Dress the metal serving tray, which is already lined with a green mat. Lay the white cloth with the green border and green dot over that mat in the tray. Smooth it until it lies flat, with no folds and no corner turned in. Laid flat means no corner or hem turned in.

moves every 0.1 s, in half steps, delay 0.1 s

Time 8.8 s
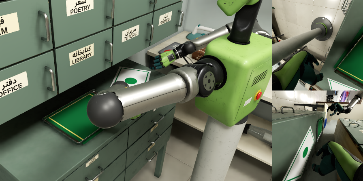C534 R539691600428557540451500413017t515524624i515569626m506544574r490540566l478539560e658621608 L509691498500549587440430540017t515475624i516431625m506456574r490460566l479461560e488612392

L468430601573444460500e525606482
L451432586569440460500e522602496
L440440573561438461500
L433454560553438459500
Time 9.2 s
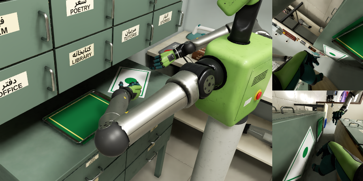C534 R539691600428557540451500413017t515524624i515569626m506544574r490540566l478539560e658621608 L499673521463500593418453467017t515475624i516431625m506456574r490460566l479461560e494634388

L434468548545438458500e521610534
L439488539537440457500e520604545
L451508534527446458500e519596555
L465522533519450458500
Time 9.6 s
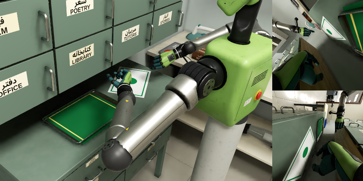C534 R539691600428557540451500413017t515524624i515569626m506544574r490540566l478539560e658621608 L483668530424494565436494424017t515475624i516431625m506456574r490460566l479461560e498656395

L481534532508456457500
L497542532501462460500e510564575
L513548535497468462500e508556578
L527548536491476463500e509548580
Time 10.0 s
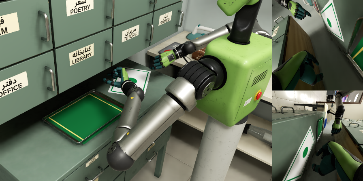C534 R539691600428557540451500413017t515524624i515569626m506544574r490540566l478539560e658621608 L480677536409517538464514408017t515475624i516431625m506456574r490460566l479461560e501674410

L537542535487482467500e508540576
L545538532486486471500e508532574
L549534528484490475500e508524568
L548530524484494479500e505518562
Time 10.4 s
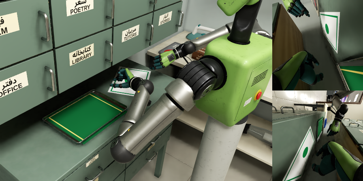C534 R539691600428557540451500413017t515524624i515569626m506544574r490540566l478539560e658621608 L488687543412542523480511403017t515475624i516431625m506456574r490460566l479461560e503683427

L544522520485496483500e504514552
L540516517487498485500e506510546
L533512513489500489500e505506536
L523508508491500493500e502504524
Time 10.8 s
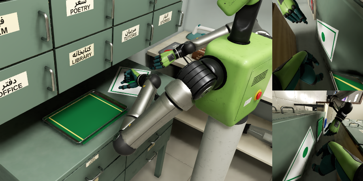C534 R539691600428557540451500413017t515524624i515569626m506544574r490540566l478539560e658621608 L498692547417554516483503401017t515475624i516431625m506456574r490460566l479461560e504686439

L512504505496500496500
L506502501
hold
hold
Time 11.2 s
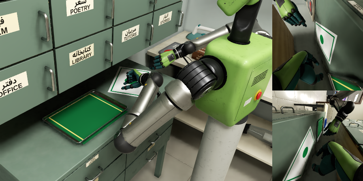C534 R539691600428557540451500413017t515524624i515569626m506544574r490540566l478539560e658621608 L500693548419556514483500401017t515475624i516431625m506456574r490460566l479461560e504687442

R481502514 L491502511
R460504525500498500500 L482502524
R441506537500496500500 L475506532
R433508542 L473508536
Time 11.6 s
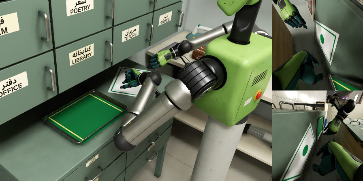C534 R533691604428557539452500412017t515524624i515569626m506544574r490540566l478539560e653622608 L498694551419557514483500401017t515475624i516431625m506456574r490460566l479461560e504687444

R427512544500498500500 L469512539
R426518546 L469516541
R426522546 L471522539
R428528546 L471524537
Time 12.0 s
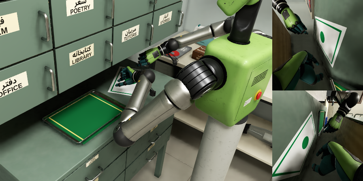C534 R518695614427557538454500411017t515524624i515569626m506544574r490540566l478539560e638625609 L492697560419557514483500401017t515475624i516431625m506456574r490460566l479461560e503686450

R427532544 L473526536
R429534544 L475528536
R437534539 L477528532
R445532535 L480526526
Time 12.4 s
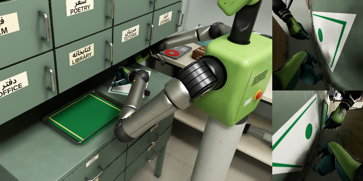C534 R502702624427557538454500411017t515524624i515569626m506544574r490540566l478539560e619633605 L486703568419557514483500401017t515475624i516431625m506456574r490460566l479461560e504686455

R456526528 L484522519
R470520521 L489516515
R485510511 L495508508
R494504504
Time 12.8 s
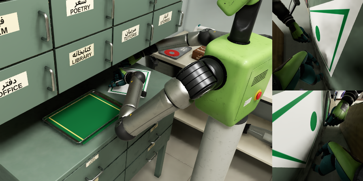C534 R494707629427557538454500411017t515524624i515569626m506544574r490540566l478539560e605640599 L483707572419557514483500401017t515475624i516431625m506456574r490460566l479461560e505686458

hold
hold
L500502500
R502504500 L502506500
R502508500 L502510500
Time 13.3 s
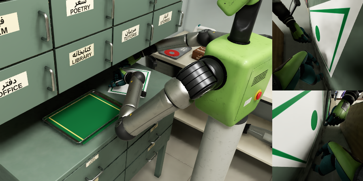C534 R494707629427557538453500412017t515524624i515569626m506544574r490540566l478539560e604641598 L482707572419556514483500401017t515475624i516431625m506456574r490460566l479461560e505686458

R502510500 L502510500
R500512498 L500510500
R500512500 L500510498
R500510500 L500512498
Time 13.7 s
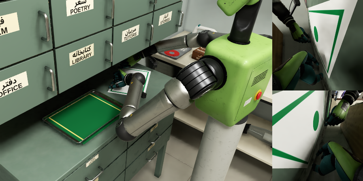C534 R494710629427557538453500411017t515524624i515569626m506544574r490540566l478539560e604643597 L483709572419557514483500401017t515475624i516431625m506456574r490460566l479461560e505686458

R500510500 L500512500
R500512500 L500512502
R500512502 L500512500e496496500
R500512500500500502500 L500510500e496496498
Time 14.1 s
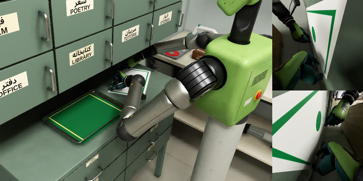C534 R494712629427557538453500412017t515524624i515569626m506544574r490540566l478539560e603644596 L483712572419556514483500401017t515475624i516431625m506456574r490460566l479461560e506687458

R500512498 L498510500
R500510500 L500512500
R500498500t501500500 L500500500t501495500i500503500m500500499r500500499l500500499
Lt502491499i501507499m500500497r500500497l500500497
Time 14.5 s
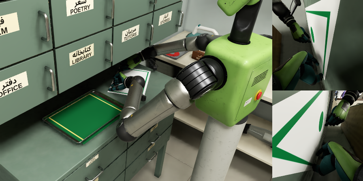C534 R494714629427556538453500412017t514524624i515569625m506544574r490540566l478539560e602646595 L483713572419556514483501401017t514476624i515431625m506456574r490460566l479461560e506687458

Lt501489498i501509498
L500500498t501491498i501509498m500500497r500500497
Lt501494499m500500497r500500497l501499498
Lt501496499m500500497l501499498
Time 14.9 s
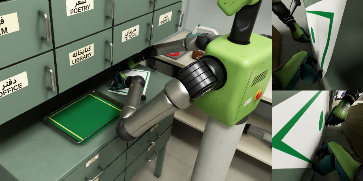C534 R494713629427556538453500412017t515524624i515569626m506544574r490540566l478539560e602646596 L483713572419557514483500401003t515466622i516439623m506457571r490460563l479461557e506687458

Lt500502501i500498501m500500497r500500497l501499498
R500502500 L500502500t500504501m500500497r500499498l500500498
R500508500 L500508500i499497502m500499498
R500510500 L500510500t500503501i499497501m500500501r500499500l500500501
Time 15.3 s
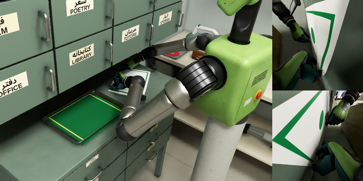C534 R494714629427556538453500412017t515524624i515569626m506544574r490540566l478539560e602646595 L483713572419556514483500401001t516465623i516441623m506457567r490460560l479460554e506687458

L500510500i499496501r500500502
Lm500500504l500500502
Rt502500501 Lt500502501r500500503l500501502
Li499496502m500500503
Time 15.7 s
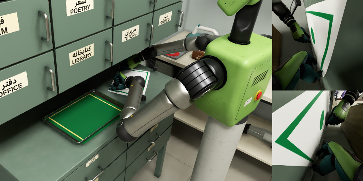C534 R494714629427556538453500412017t513524624i515569625m506543574r490540566l478539560e602646595 L483713572418556514483501401003t515467623i516440624m506457568r490459561l479460555e506687457

Rt503500501 Lm500500502r500500502l501500502
Lm500500502
Rt504500500 Lt501500500m500500502r500500501
Ri500501500 Li500497501r500500501l500500501
R500504500
R500498500t505500500
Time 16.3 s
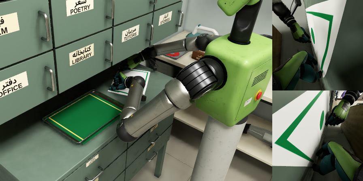C534 R494714629427556539453500412016t513525625i515569625m506544574r490540566l478539560e602646595 L483713572418556515483501401005t514468624i516440624m506457572r490459564l479460558e506687457

R500492498
R500490496t504500500
R499492492t501500500 Lm500500501r500500501
R501498490t498500500
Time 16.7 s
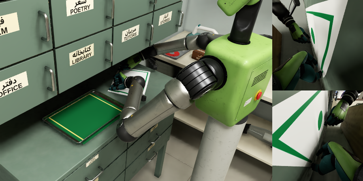C534 R494712628427556538453500412017t518525625i515569625m506544574r490540566l478539560e603645596 L483713572418556515483501401005t514468624i516441624m506457573r490459564l479460558e506687457

R501504492t497500500
R500508496
R498512496
R500512498
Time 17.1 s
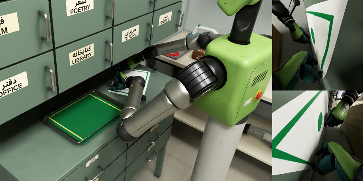C534 R494713627427556539453500412017t516525625i515570625m506544574r490540566l478539560e605645597 L483713572418556515483501401005t514468624i516441624m506457573r490459565l479460558e506687457

R500510500
R500508502
R500508502i500499500
Rt503500500
hold
Ri501499500
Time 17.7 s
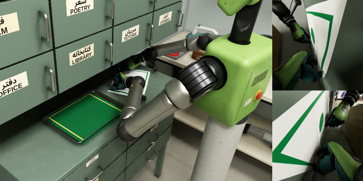C534 R494714627427556538453500412017t513525624i515570625m506543574r490540566l478539560e604646596 L483713572418556515483501401005t514468624i516440624m506457573r490459565l479460558e506687457

Rt504500500
hold
R498508500t502505500i500495500 L498510502t501495499i500501500
R498510498 L498510504t502489497i501507498m500500498r500500498l500500499
R498510496i501495500 L499508506t502483495i502513496m500500497r500500497l500500497
R498510494t502505500i501494500 L500508506t502485495i502513495m500500497
R498510494t502505500i501494500 L500508506m500500497r500500497
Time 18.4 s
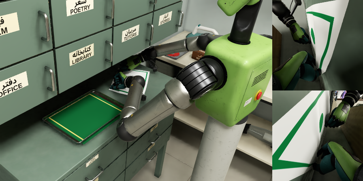C534 R494714626427556538453499412012t513528624i515566626m506543574r490540566l478539560e604646596 L483713573418556515483501401000t516459622i516445623m507457571r490459563l478460557e506687458

R498510494i501494500 L500508506t501489496m500500497r500500497l501499498
R498510494t501505500i501494500 L500508506i502511495m500500497l501499498
R498512494t501505500i501494500 Lm500500497r500500497l501499498
R498512496t501505500i501494500 Lm500500497l500500498
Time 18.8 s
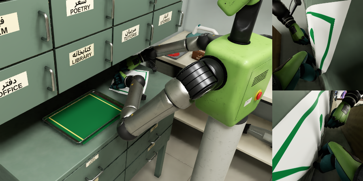C534 R493714624426556538453499412003t514533624i516559626m506543574r490540566l478539560e604646596 L483713574418556514483501401000t516459622i516445623m507457568r490459560l479459554e506687459

R498512496t501505500i501494500 L502508502m500500497r500499497l500500498
R498512496t501505500i501494500 Lm500500497
R498512494t500505500i501494499 Lm500499498l500499499
Rt500505500i501494498 Lm500499498r499499499l500499499
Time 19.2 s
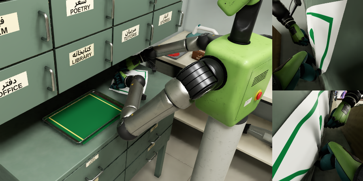C534 R492713623426556538453499412000t515538625i516553626m506543574r490540566l478539560e604646596 L483713574418556514483501401000t516459622i516445623m507456564r491459557l479459552e506687460

R500512496t500504499i500497499
R500510496t502511496i502490496m500500499r500500499l501500499 L502506502r499499499
R502502498t502518493i503483493m500500497r500500497l501500497 L502498502r500499499
R502494498500500498500t503522491i504479491 L502490502
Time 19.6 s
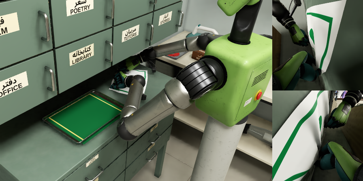C534 R492713623427556539453500412000t514538625i517552626m506543574r490540566l478539560e604646596 L483713574418556514483501401000t516459622i516445623m507455563r490458556l478458551e506687460

R502484498m500500497r500500497l501500497 L502478502t501492498i502510497
R502472498t502519493i502483493m500500497r500500497l501501497 L502470502t500498500i500504499
R502468498t502514496i502489496m500500497 L502468500t500499500i500503499
R502474500t501512496i501491497m500500497r500500497l500500498 L502474500t500498500i500504499
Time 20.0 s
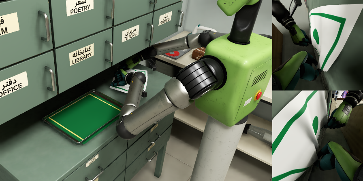C534 R492710622427556539453500412000t514537625i517550625m506544570r490540562l479539556e606643598 L484709574419557514483500401000t516459622i517444624m507455563r490457556l478458551e505686460

Rt501513496m500500497r500501497l500500498 L500486500
R500496500i501490496m500500497l500500498
Rm500500497r500501498l500501498 Lt500497499
Rt502515496m500500497r500501498 Li501505499
